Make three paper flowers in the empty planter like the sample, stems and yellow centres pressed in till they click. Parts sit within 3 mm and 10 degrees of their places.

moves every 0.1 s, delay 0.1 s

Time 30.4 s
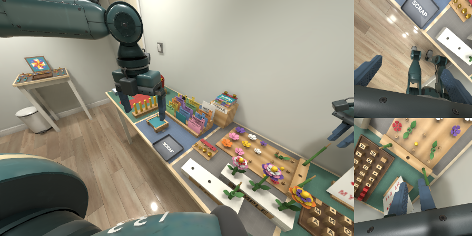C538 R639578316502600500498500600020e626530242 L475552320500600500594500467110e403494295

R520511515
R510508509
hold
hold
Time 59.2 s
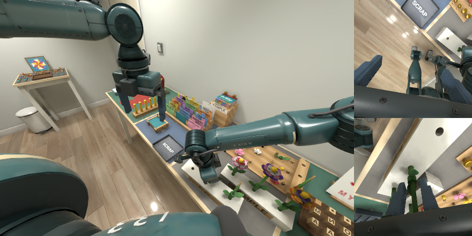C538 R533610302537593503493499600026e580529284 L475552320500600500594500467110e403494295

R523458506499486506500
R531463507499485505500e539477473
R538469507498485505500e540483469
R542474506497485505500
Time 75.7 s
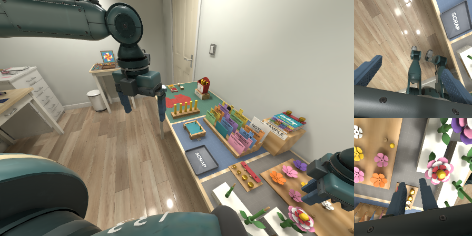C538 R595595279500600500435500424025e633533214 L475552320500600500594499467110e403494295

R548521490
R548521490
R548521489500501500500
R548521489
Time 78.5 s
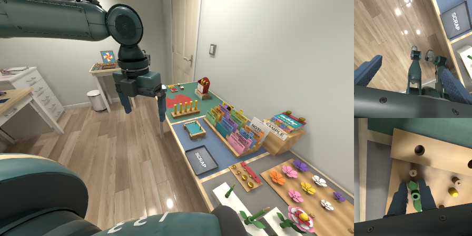C538 R665632264500600500433500426022e633542205 L475552320500600500594500467110e403494295

hold
R500500500500500500497
hold
hold
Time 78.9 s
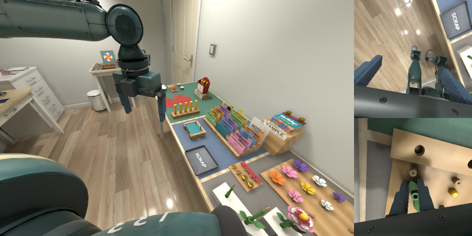C538 R665632264500600500433500426017e633542205 L475552320500600500594500467110e403494295

hold
R497499499
R494499498
R493499498
R494500498
hold
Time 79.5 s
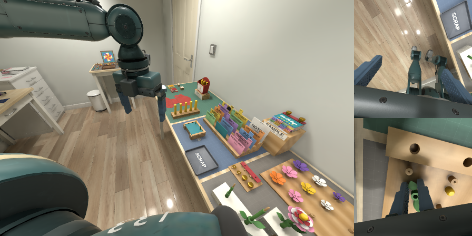C538 R663631263500600500433500426017e632542204 L475552320500600500594500467110e403494295

R499500499500500500508
hold
hold
hold
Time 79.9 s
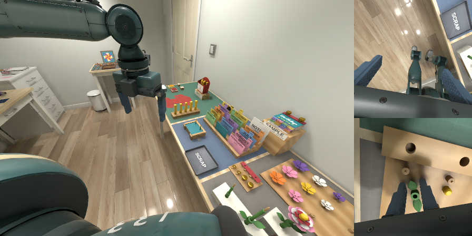C538 R662631263500600500433500426025e632542203 L475552320500600500594500467110e403494295

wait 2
R500499500
R500492500
R500485501501500502500
R497485502505502506500
R496489504509504509500
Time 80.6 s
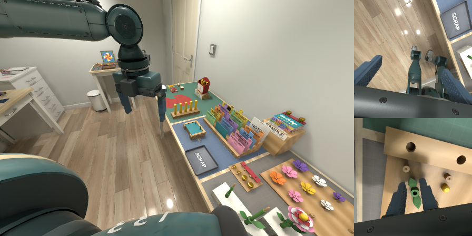C538 R662628263499600501433500426025e632541202 L475552320500600500594500467110e403494295

R495492505511505511500
R494493505511505512500
R494494505512504511500
R496495504511504510500
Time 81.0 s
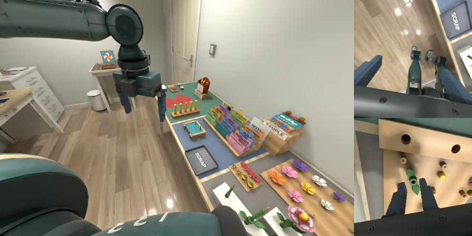C538 R661624264487598514429500430025e632541198 L475552320500600500594500467110e403494295

R498497502507503507500
hold
hold
R500506500500501499500
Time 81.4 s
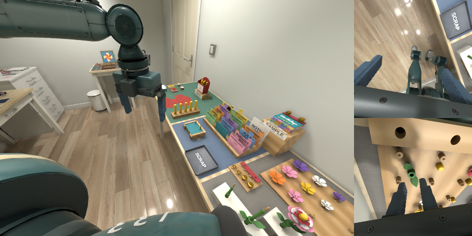C538 R659622266476593527425500433025e631541196 L475552320500600500594500467110e403494295

R501512500
R500517500
R500518500
R500514500
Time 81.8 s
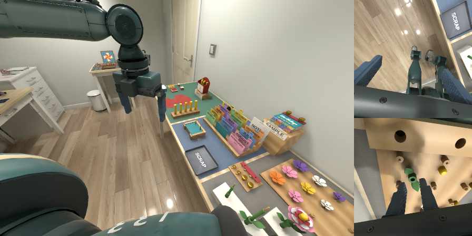C538 R659627266477593527425500434025e632542197 L475552320500600500594500467110e403494295

R501508500
R500503500
hold
hold
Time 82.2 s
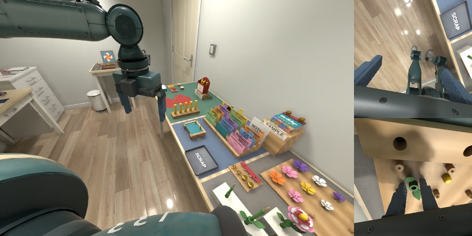C538 R659631266477593527425500434025e632543199 L475552320500600500594500467110e403494295

R500500500500501500497
R500500500500501500496
hold
R500500500500500500497
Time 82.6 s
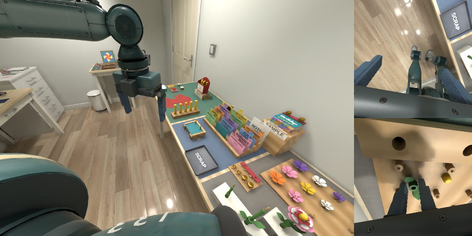C538 R659631266477593527424500435021e632543199 L475552320500600500594500467110e403494295

hold
R500500500500500500497
hold
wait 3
R499494500500496500500
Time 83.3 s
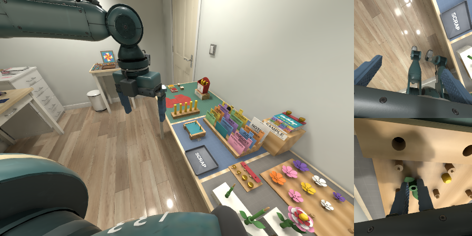C538 R659631266477593527424500435016e632543199 L475552320500600500594500467110e403494295

R497487501500493500500
R492483502500488500500
R487483502500483500500
R482484503500480501500
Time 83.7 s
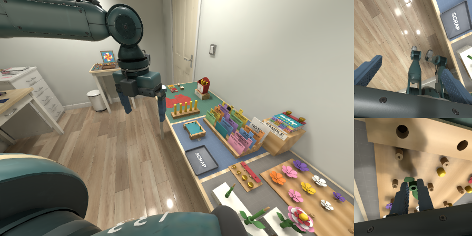C538 R657626266474593524434501425016e632542198 L475552320500600500594500467110e403494295

R479483505500480501500
R477484505499481500500
R477484505500481500500
R476485505500481500500
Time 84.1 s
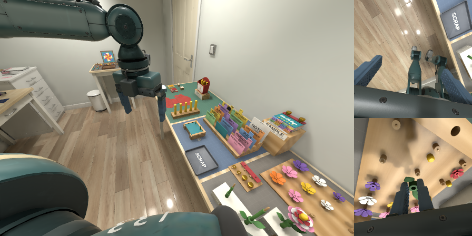C538 R648619268468594515458500409016e632541198 L475552320500600500594500467110e403494295

R476486505500481500500
R476487506500481500500
R475488506500481501500e501495508 Le500501500
R475488506500481501500
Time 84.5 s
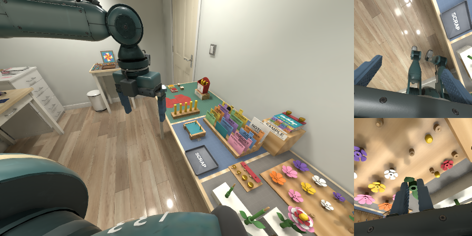C538 R637613270465594505486500401016e632540199 L475552320500600500594500467110e403494295

R476488505500481500500
R475489504499481500500
R475489506500481501500
R475489506500481501500
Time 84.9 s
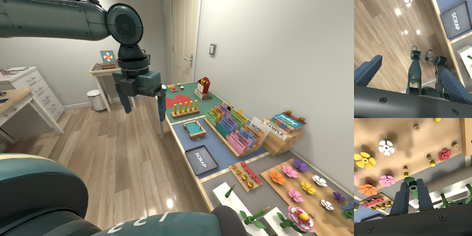C538 R627607273465594495514500401016e632538203 L475552320500600500594500467110e403494295

R475490506500481500500
R475490506500481500500
R475491506500481501500
R476491506500481501500
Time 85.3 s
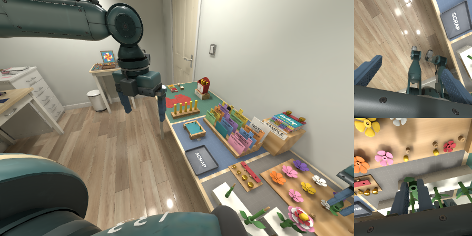C538 R616603275468594485542500409016e633537209 L475552320500600500594500467110e403494295

R476491506500481500500
R475491506500481500500e499494519
R475492506500481500500e498493521
R475493506500481500500e497493523
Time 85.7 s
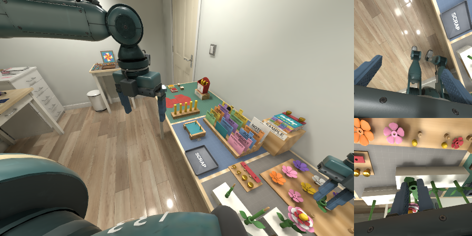C538 R605600278473593477566500425016e633536216 L475552320500600500594500467110e403494295

R475493506499481500500
R476492507500481501500
R475493507500481501500
R475493507500481500500
